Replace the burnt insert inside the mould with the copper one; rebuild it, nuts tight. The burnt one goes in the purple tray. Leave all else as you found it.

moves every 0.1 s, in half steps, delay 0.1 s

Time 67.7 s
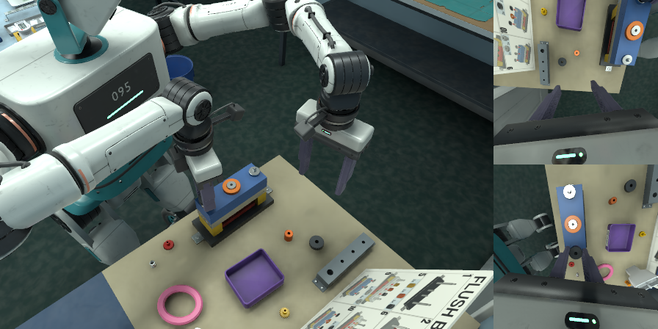C550 R475659356500600500553500415031e425585299 L535653364500600500421500561075e518595437

R499500502500380500500
R499500502500380500500
R499500502500382500500
R499500502500382500500e506520495
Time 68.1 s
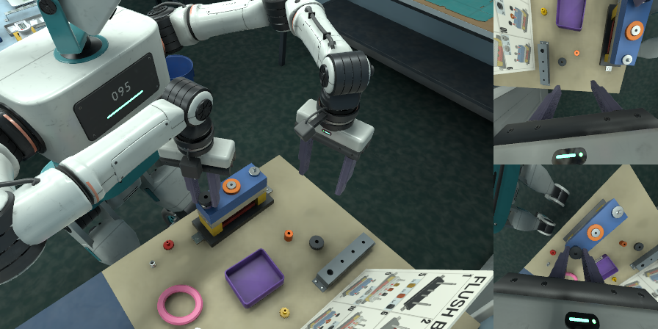C550 R475659356500600500599500489031e427591297 L535653364500600500421500561075e518595437

R498500501500380500500
R498500501500380500500
R498500501500380500500
R498500501500380500500e505520497
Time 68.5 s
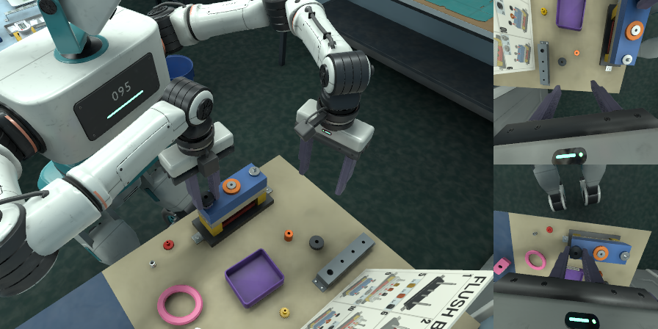C550 R475659356500600500563500578031e429598296 L535653364500600500421500561075e518595437

R498500501500382500500
R498500501500382500500
R498500501500388500510
R498500501500430500500
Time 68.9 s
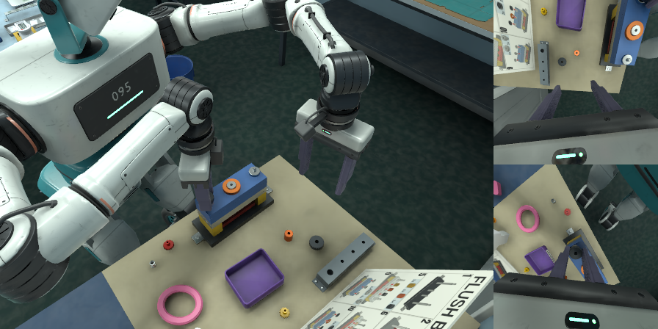C550 R475659356500600500489500599031e430601296 L535653364500600500421500561075e518595437

R498500499500476500500
hold
hold
hold
hold
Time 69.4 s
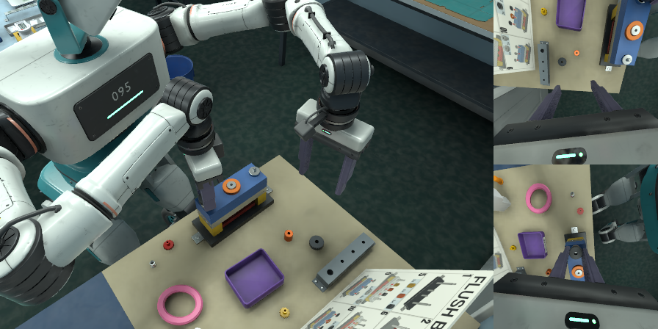C550 R475659356500600500459500591031e431603296 L535653364500600500421500561075e518595436

hold
hold
hold
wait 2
R499500502500550500500e496484501
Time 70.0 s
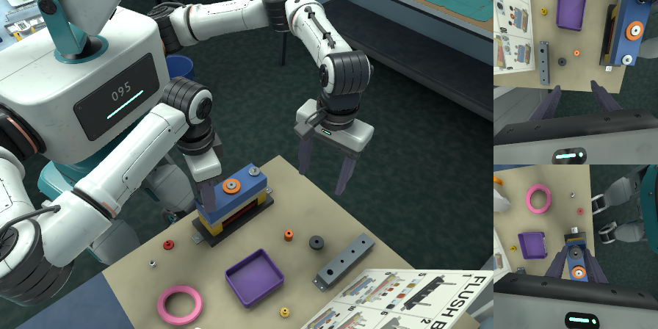C550 R475659356500600500459500591041e431603296 L535653364500600500421500561075e518595436

R499500502500598500500
R500498500500616500500
R500500500502618501500
R500500500502618501500e491476502
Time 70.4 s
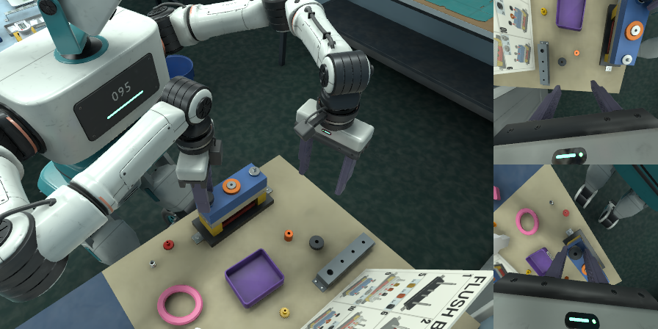C550 R475659356500600500516500599041e430600296 L535653364500600500421500561075e518595436

R500500500500618500500
R500498500500618500500
R500500500500618500500
R501500498500618500500e493474504
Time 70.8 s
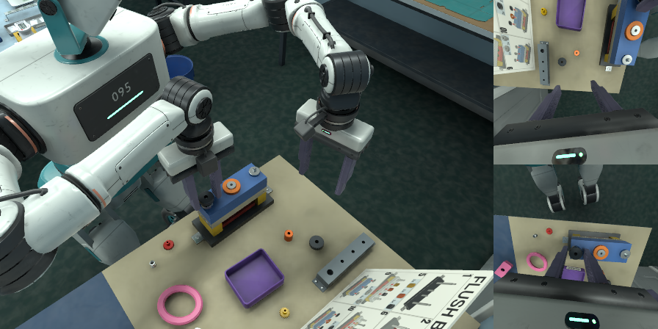C550 R475658356500600500587500549041e428595297 L535653364500600500421500561075e518595436

R500500500500618500500
R499500502500618500500
R500500500501618498500e489472507
R500500500501618498500
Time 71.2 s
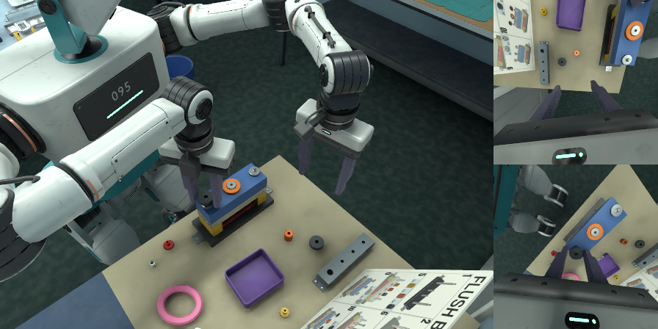C550 R475659356500600500588500453041e426588299 L535653364500600500421500561075e518595436

R500500500500618500500
R500500500500618500500
R500498500500618500500e490466514
R498500499500618500500
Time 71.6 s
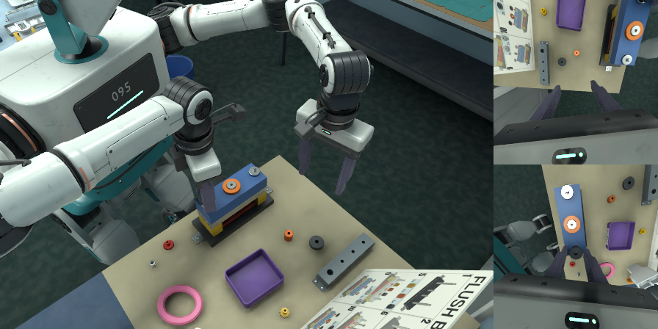C550 R475659356500600500529500404041e425583300 L535653364500600500421500561075e518595436

R500500500500618500500
R500500500500618500500
R500500500500618500500e487462521
R500500500500616500500
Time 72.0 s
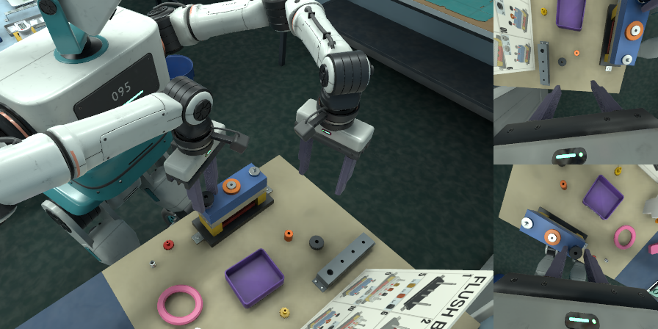C550 R475659356500600500435500424041e422574305 L535653364500600500421500561075e518595436

R500498500500610500481
R500500500500572500500
R500500500500530500500
hold
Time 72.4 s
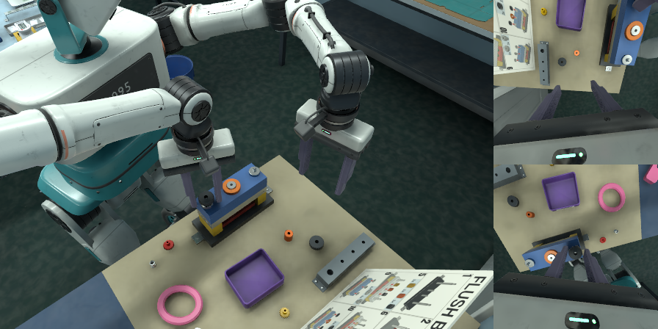C550 R475659356500600500403500478039e421570308 L535653364500600500421500561075e518595436

hold
hold
hold
R498500499500450500500
R498500499500400500500
